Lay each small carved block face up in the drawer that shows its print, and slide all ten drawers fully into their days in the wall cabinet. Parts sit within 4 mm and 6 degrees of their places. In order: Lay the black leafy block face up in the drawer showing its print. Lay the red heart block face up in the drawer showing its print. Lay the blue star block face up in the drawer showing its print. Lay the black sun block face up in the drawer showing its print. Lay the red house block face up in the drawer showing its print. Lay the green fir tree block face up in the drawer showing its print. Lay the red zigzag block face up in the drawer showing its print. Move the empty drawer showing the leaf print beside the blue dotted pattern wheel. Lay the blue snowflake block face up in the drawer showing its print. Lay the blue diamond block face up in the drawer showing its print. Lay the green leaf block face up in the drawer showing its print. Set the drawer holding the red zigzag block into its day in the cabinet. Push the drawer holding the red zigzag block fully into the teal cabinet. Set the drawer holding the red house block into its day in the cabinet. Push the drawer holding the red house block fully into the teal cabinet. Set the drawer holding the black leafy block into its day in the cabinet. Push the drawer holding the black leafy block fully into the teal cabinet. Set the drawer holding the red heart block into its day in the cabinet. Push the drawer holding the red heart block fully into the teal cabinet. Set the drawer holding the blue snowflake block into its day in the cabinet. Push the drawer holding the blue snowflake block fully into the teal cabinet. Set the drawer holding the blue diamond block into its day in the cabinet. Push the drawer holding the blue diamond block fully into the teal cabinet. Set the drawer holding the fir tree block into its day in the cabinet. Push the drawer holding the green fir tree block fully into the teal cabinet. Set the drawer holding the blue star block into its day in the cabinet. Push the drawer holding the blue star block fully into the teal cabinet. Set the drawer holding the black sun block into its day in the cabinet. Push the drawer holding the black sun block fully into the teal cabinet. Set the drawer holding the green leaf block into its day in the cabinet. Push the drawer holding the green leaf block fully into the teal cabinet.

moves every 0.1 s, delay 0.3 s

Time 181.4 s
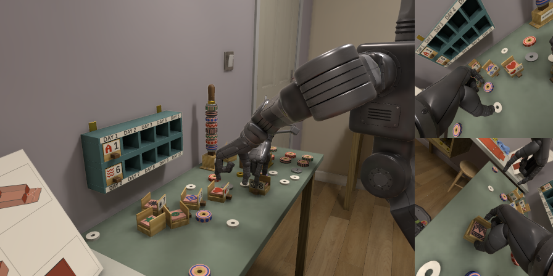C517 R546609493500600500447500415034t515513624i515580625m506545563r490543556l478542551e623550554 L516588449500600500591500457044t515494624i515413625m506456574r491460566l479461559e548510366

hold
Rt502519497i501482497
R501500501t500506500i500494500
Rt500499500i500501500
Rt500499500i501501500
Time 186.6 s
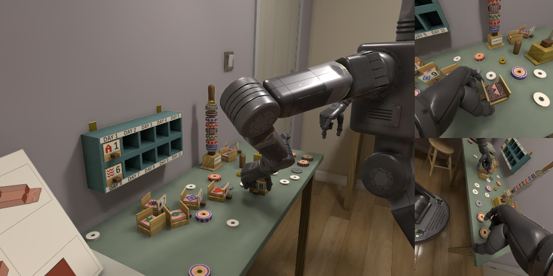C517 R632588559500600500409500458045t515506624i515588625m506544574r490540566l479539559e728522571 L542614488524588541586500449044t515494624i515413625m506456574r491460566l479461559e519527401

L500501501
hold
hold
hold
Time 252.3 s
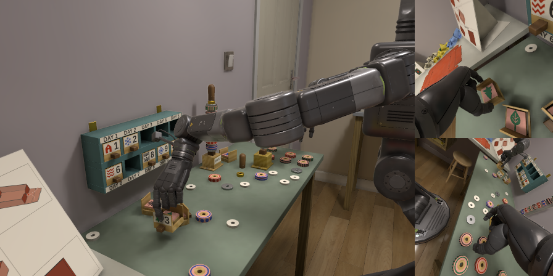C517 R603588551500600500427500432045t515506624i515588625m506544574r490540566l479539559e690522593 L473601424500600500538500593035t515487624i515420625m507455563r490457556l478459551e531530389

L501512500
hold
hold
hold
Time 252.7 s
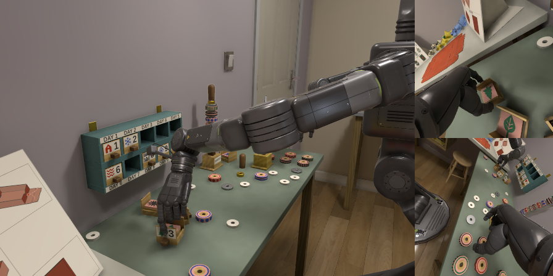C517 R602588551500600500427500432045t515506624i515588625m506544574r490540566l479539559e690522593 L474610424500600500529500596035t515487624i515420625m507455563r490457556l478459551e530534393

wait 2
Lt500488499i501512499
Lt499500500i500501500
Lt500501500i500499500
Lt500501500i500499500
Lt500501500i500498500
Lt500502500i500498500
Lt500506500i500494500m500501504r500502503l500500502
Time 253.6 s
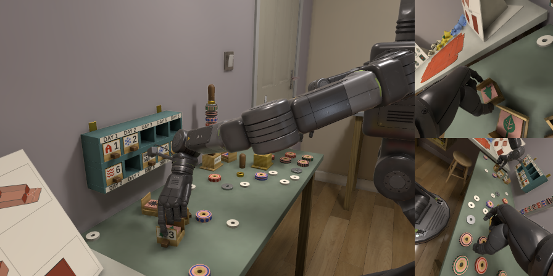C517 R603588551500600500427500432045t515506624i515588625m506544574r490540566l479539559e690522593 L474610424500600500529500596039t514490624i515417625m507455563r490457556l478459551e530534393

Lt500504500i500495500m500502507r500503504l500501503
Li500497500m500502507r500502507l501502506
Lm500501507l501502505
L500493499500501500500r500500504l500500503
L500482499500503501500m500500503r500500502l500500502
L500477498501507502500r500500502l500500502
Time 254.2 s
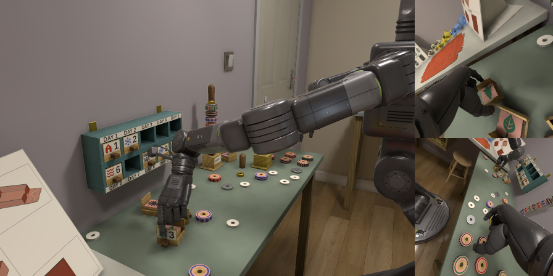C517 R602588551500600500427500432045t515506624i515588625m506544574r490540566l479539559e690522593 L474610424500600500529500596044t515494624i515413625m507457570r490460562l479460556e530534393

L501482497501513504500m500500501r500500502
L500489496502517505500
L500495496503519506500
L500497496503519505500
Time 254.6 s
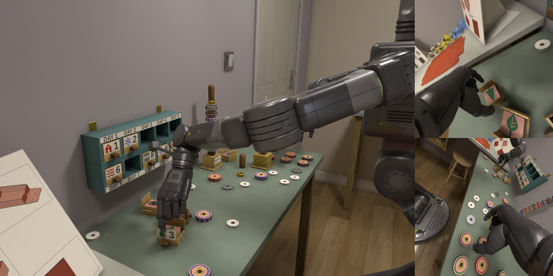C517 R602588551500600500427500432045t515506624i515588625m506544574r490540566l479539559e690522593 L474604423498600501535500594045t515494624i515413625m507457573r490460565l478461559e532531387

L500497495503520505500e513490476
L500497495504520505500e514489476
L500497495505519505500
L500498496505519504500
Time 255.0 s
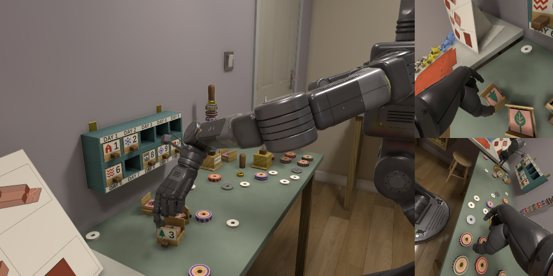C517 R603588551500600500427500432045t515506624i515588625m506544574r490540566l479539559e690522593 L473602422492599506559500581045t515494624i515413625m507457574r490460566l478461559e536528378

L499497496505519504500
L499497495505519504500
L499498494505519503500
L499499495505519503500
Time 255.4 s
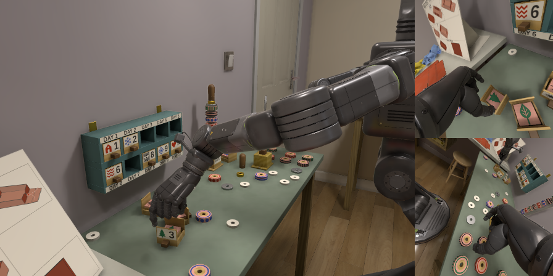C517 R603588551500600500427500432045t515506624i515588625m506544574r490540566l479539559e690522593 L473601420488598515578500562045t515494624i515413625m507457574r490460566l478461559e543524368

L499500495505519503500
L499500495506520502500
L499501495506520501500
L498502496506519501500
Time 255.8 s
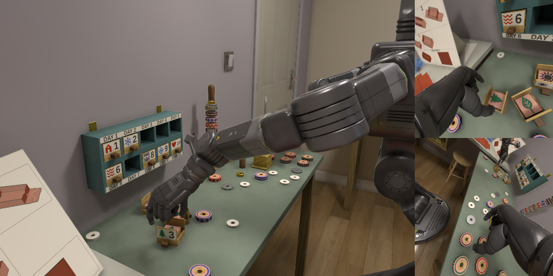C517 R603588551500600500427500432045t515506624i515588625m506544574r490540566l479539559e690522593 L472601419489596525592500539045t515494624i515413625m507457574r490460566l478461559e549522361

L498504496506519501500
L498504496506517501500
L498503497505514501500
L499503498503511500500
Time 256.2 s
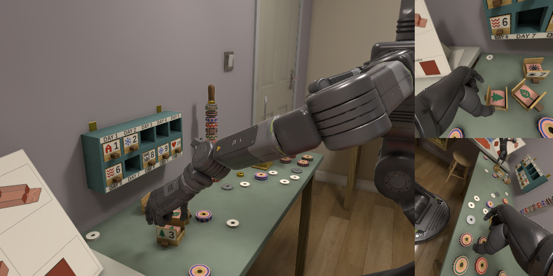C517 R603588551500600500427500432045t515506624i515588625m506544574r490540566l479539559e690522593 L472601417496594534599499513045t515494624i515413625m507457574r490460566l478461559e552520358

L499504498503510500500
L499505498503510500500
L498505498503510500500
L498505498503510500500
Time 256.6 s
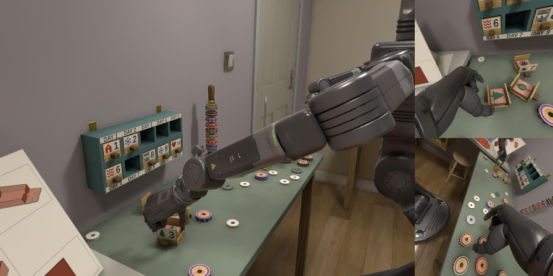C517 R603588551500600500427500432045t515506624i515588625m506544574r490540566l479539559e690522593 L472603416503591540600500494045t515494624i515413625m507457574r490460566l478461559e552520359

L499505499503511500500
L500504499503510499500
L500503500502508499500
L499501500501504500500
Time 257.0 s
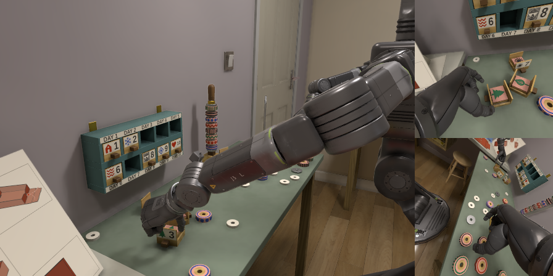C517 R603588551500600500427500432045t515506624i515588625m506544574r490540566l479539559e690522593 L471605415509590544598500480045t515494624i515413625m507457574r490460566l478461559e550523360

hold
L501499501500501500500
L501499501
hold
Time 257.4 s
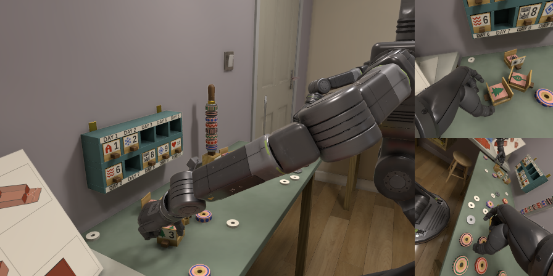C517 R603588551500600500427500432045t515506624i515588625m506544574r490540566l479539559e690522593 L471607414513588545596500472045t515494624i515413625m507457574r490460566l478461559e550525361

hold
hold
hold
hold
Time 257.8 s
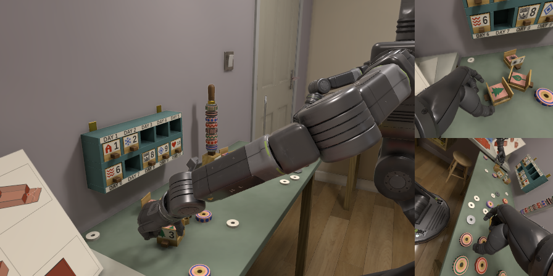C517 R603588551500600500427500432045t515506624i515588625m506544574r490540566l479539559e690522593 L471607414514588545596500471045t515494624i515413625m507457574r490460566l478461559e550525361

L500499502
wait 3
L501507504
L502515508
L503521511
L502520510
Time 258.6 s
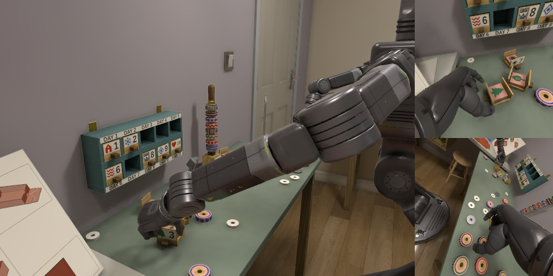C517 R603588551500600500427500432045t515506624i515588625m506544574r490540566l479539559e690522593 L471607415514588545596500471045t515494624i515413625m507457574r490460566l478461559e549526362

L502516508
L502511505
L501505503
hold
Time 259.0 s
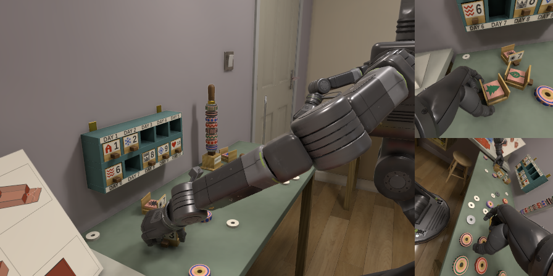C517 R603588551500600500427500432045t515506624i515588625m506544574r490540566l479539559e690522593 L472616419514588545596500471045t515494624i515413625m507457574r490460566l478461559e548531364

hold
Lt500497500i500502500
Lt500492500i500508500
Lt500488500i500511500
Lt500497500i500503500
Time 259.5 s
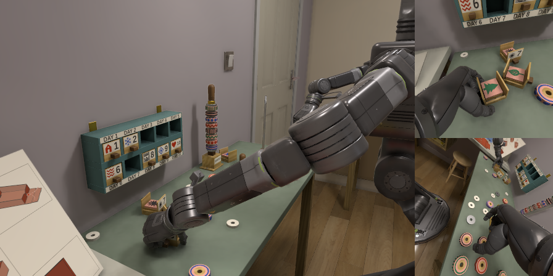C517 R603588551500600500427500432045t515506624i515588625m506544574r490540566l479539559e690522593 L472617419514588545596500471044t515494624i515413625m507457574r490460566l478461559e547532365

Lt500489499i501510499m500500498r500500498l501500499
Lt501480497i502519497m500500497r500500497l501500497
L500497500t501477496i502522496m500500497
L500486500t501476496i502524496m500500497r500500497l501500497
L500472502500499500500i503525495m500500497r500500497
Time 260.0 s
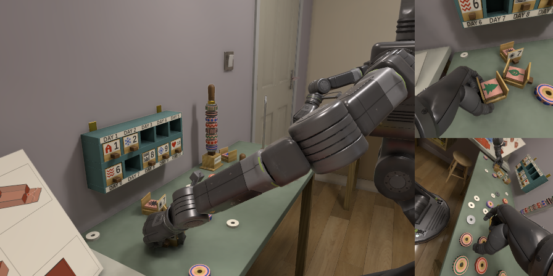C517 R603588551500600500427500432045t515506624i515588625m506544574r490540566l479539559e690522593 L472617419514588545596500471034t515487624i515419625m507457572r490460564l479461558e547532365

L500459506501495500500m500500497l500500498
L501454510501491500500t502476496m500500497r500500497l500500498
L501463512501489500500
L501476513502488499500m500500497r500499497l500499498
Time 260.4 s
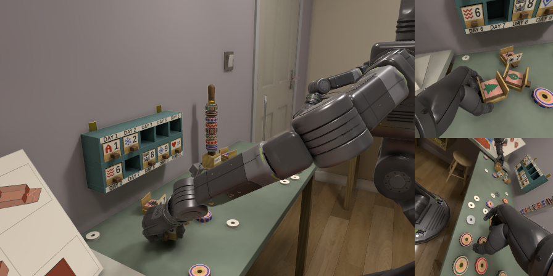C517 R602588551500600500427501432045t515506624i515588625m506544574r490540566l479539559e690522593 L472608420513588545596500473034t515487624i515420625m507457568r490460561l479461555e549526362

L501483514502487499500
L501485515502487500500
L501485516502486500500m500499498r500499498l500499499
L501484516502484500500
